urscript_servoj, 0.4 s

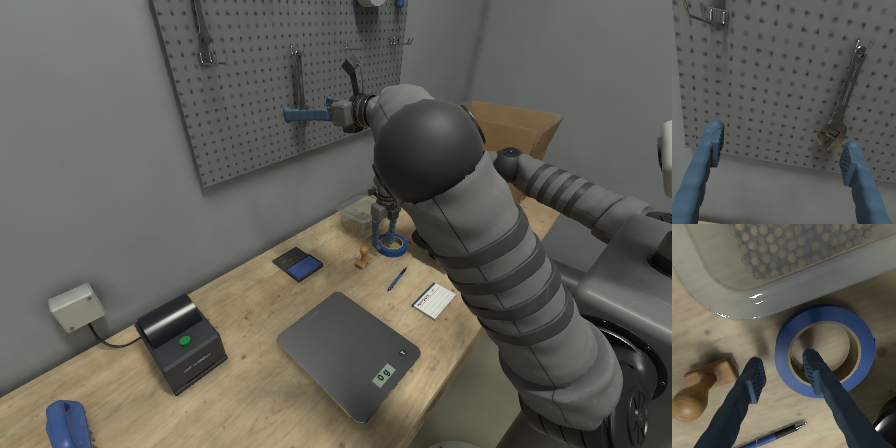R joints 97 15 -107 65 -105 95 -156, 641 -81 947, 0 0 -100, -8 -100 0, 42. L joints 148 22 -132 97 -144 64 83, 720 147 1421, 98 12 -14, 12 -99 2, 124. Camera 82 599 1612, 64 -53 -56, -64 -77 0
servoj([1.6981, 0.2560, -1.8744, 1.1364, -1.8357, 1.6542, -2.7187]) # right
rq_move(169) # right
servoj([2.5844, 0.3756, -2.2954, 1.6871, -2.5120, 1.1172, 1.4450]) # left
rq_move(0) # left

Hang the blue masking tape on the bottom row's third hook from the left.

servoj([1.6598, 0.2531, -1.8790, 1.1301, -1.8456, 1.6172, -2.7018]) # right
